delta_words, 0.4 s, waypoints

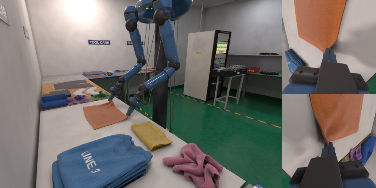R -307 465 1319, -50 80 -33, -67 -60 -44, 3. L -99 465 1001, -50 80 -33, 67 60 44, 3. Base. Camera 1278, 0 29 96, 100 1 0

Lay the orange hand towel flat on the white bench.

R right 5 down 3 away 3 tipaway 0 close 3 L right 5 down 4 away 3 tipaway 0 close 3 B500500500
